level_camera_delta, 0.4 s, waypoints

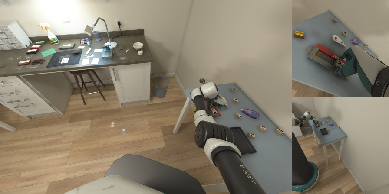R 451 645 459, 2 100 -1, 99 -2 16, 10, tips 15 31 124, 15 66 125, 7 45 63, -10 43 56, -22 42 51. Base. Head 18 50. Camera 1519, 0 77 64, 100 0 0

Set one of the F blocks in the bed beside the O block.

R501501498500500501490t501512496i502486496m500500500r500500500l500500500 B500500500
